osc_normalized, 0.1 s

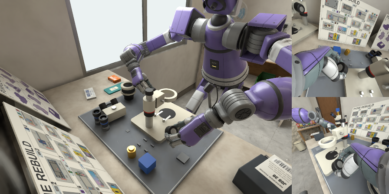R 427 -131 85, -38 54 -75, 82 58 1, 34, tips 16 22 124, 25 71 125, 7 71 125, -10 43 56. L 584 131 98, -11 -75 -66, -95 -12 29, 33, tips 15 -24 124, 24 -71 125, 5 -72 125, -10 -43 56. Base. Camera 932 361 514, -58 -60 -55, -72 69 -1

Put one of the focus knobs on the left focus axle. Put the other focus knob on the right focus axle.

[0.028, 0.025, 0.023, 0.059, 0.064, -0.070, 0.61, 0.000, 0.000, 0.000, 0.000, 0.000, 0.000, 0.000, 0.000, 0.000, 0.000, 0.000, 0.000, -0.037, -0.023, 0.026, -0.092, 0.030, 0.038, 0.62, 0.000, 0.000, 0.000, 0.000, 0.000, 0.000, 0.000, 0.000, 0.000, 0.000, 0.000, 0.000, 0.000, 0.000, 0.000]
